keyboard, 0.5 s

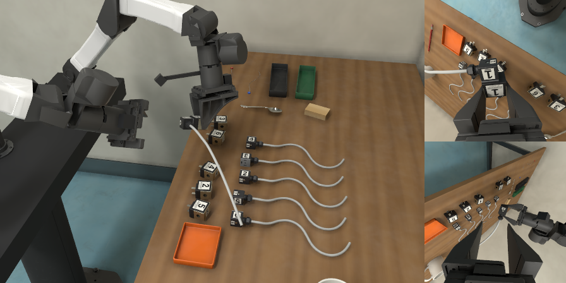R -171 604 834, 68 54 49, 12 -75 65, 52. L -36 659 928, 10 93 -35, -37 36 86, 40. Camera 1610, -1 61 79, 100 1 0

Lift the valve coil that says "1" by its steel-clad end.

R> d31 f6 w12 i9 e3 l11 L> a22 r12 s16 q16 j3 x10
